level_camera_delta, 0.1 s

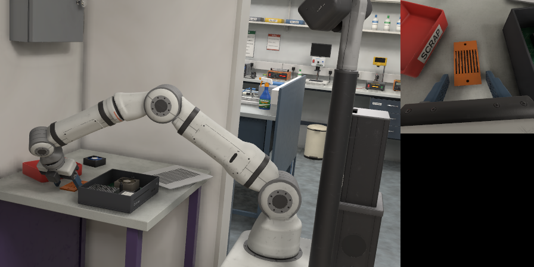R -380 524 1531, 19 76 63, 96 0 -29, 70. Camera 544, 2 21 98, 100 -8 0

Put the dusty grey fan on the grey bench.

R503466482500500500508
